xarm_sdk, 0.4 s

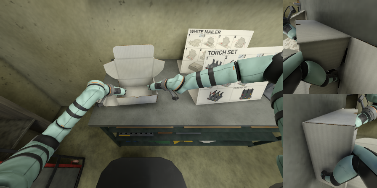R 570 -77 33, 70 2 -72, -6 100 -2, 10, tips 13 29 103, 18 51 103, 4 51 103. L 541 131 17, 65 12 -75, -9 99 9, 0, tips 12 -34 104, 18 -44 104, 2 -41 104. Base. Head 0 43. Camera 148 1 486, 63 0 -78, 0 -100 0
right.set_servo_cartesian([570.3, -76.8, 33.1, -178.2, 44.3, -175.5])
right.set_gripper_position(104)
right.move_thumb(13.1, 28.7, 102.6)
right.move_index(17.8, 51.0, 103.2)
right.move_middle(4.1, 51.3, 103.3)
left.set_servo_cartesian([540.8, 130.6, 17.2, 173.4, 40.8, -179.2])
left.set_gripper_position(0)
left.move_thumb(11.8, -33.7, 104.4)
left.move_index(17.6, -44.0, 104.4)
left.move_middle(1.6, -41.4, 104.4)
base.move(0.0, 0.0, 0.0)
head.move(0.0, 43.0)

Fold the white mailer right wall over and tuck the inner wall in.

right.set_servo_cartesian([570.5, -76.2, 32.1, -178.5, 44.3, -175.5])
right.set_gripper_position(0)
right.move_thumb(17.4, 58.8, 87.2)
right.move_index(16.5, 36.8, 98.1)
right.move_middle(4.0, 41.2, 100.5)
left.set_servo_cartesian([542.2, 130.2, 11.9, 173.0, 41.2, -179.7])
left.move_thumb(15.0, -69.7, 82.4)
left.move_index(15.6, -22.6, 92.0)
left.move_middle(3.7, -33.0, 99.5)
